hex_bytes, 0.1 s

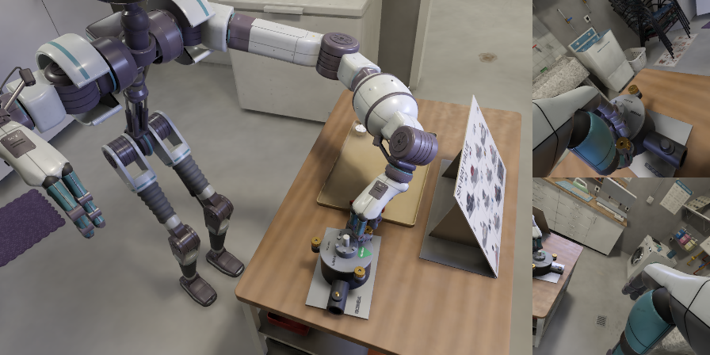R -408 502 490, 0 100 0, 77 0 -64, 119, tips 21 -14 152, 30 130 154, 6 130 155. L 161 874 677, 0 100 0, 77 0 64, 20, tips 22 -35 154, 34 -75 155, 8 -76 154. Base. Camera 1795, -8 69 72, 99 12 0

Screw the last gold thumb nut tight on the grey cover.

80080080080080080000080080080080080080080080080080080080081181362ECD180782180B7FF7D97FF8017D0801800800800
